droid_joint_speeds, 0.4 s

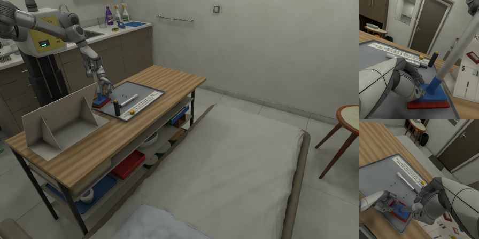R joints 106 44 -105 122 72 -58 94, 560 -16 1090, -25 -6 -97, 94 20 -26, 18, tips 15 30 134, 25 64 135, 6 65 135, -11 60 132. L joints -2 13 -35 111 -1 -39 78, 544 27 873, 26 -78 -56, -95 -30 -2, 11, tips 16 -37 134, 26 -63 135, 7 -65 136, -11 -43 71. Torso joints 811. Base. Camera 1726 -875 1630, -41 70 -58, 86 51 0

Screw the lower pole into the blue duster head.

[0.08, -0.18, 0.03, -0.06, 0.31, -0.52, 1.39, 0.99, 0.006, 0.051, -0.028, -0.004, -0.028, -0.015, -0.001, -0.020, -0.009, 0.000, 0.000, 0.000, 0.00, 0.00, 0.00, 0.00, 0.00, -0.01, 0.00, 0.92, 0.000, 0.000, 0.000, 0.000, 0.000, 0.000, 0.000, 0.004, -0.001, 0.000, 0.000, 0.000, -0.002, 0.000, 0.000, 0.000]
